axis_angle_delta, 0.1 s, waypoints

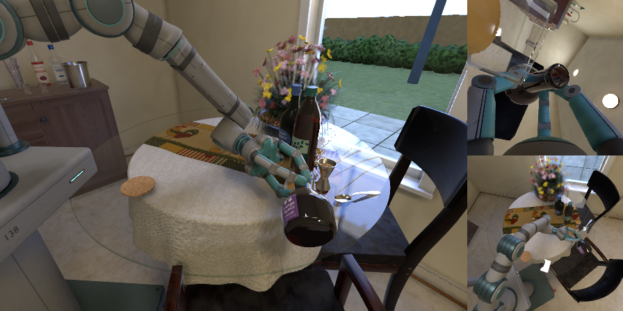R 692 135 113, 69 -73 -5, 0 -7 100, 22, tips 0 -48 178, 3 3 178, -9 2 179. Camera 576 -339 430, -7 87 -48, 100 7 -2

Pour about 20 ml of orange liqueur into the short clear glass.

position: 0.0 0.0 0.2; rotation: -1.00 -0.03 0.00 1.1; gripper: 3.8; thumb: 0.0 3.4 -1.4; index: -3.6 -2.1 -3.7; middle: 4.0 -1.9 -3.6
